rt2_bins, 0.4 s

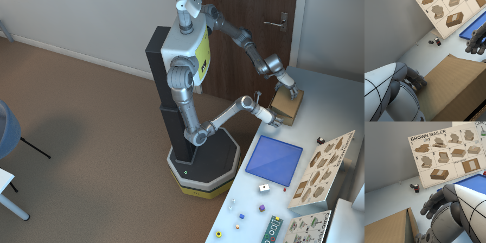R 531 -24 866, 51 51 -70, 69 -72 -2, 39, tips 14 24 134, 25 79 135, 7 79 135, -12 79 131. L 545 136 891, -7 2 -100, -95 32 8, 91, tips 10 4 133, 25 -103 136, 6 -104 135, -11 -98 131. Base. Camera 620 -1324 2587, -29 54 -79, 94 29 -15

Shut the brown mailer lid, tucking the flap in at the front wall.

0 128 128 128 128 128 128 126 128 128 128 128 128 128 128 128 128 128 128 128 127 129 124 125 118 128 68 128 128 128 128 128 128 128 128 128 128 128 128 128 128 128
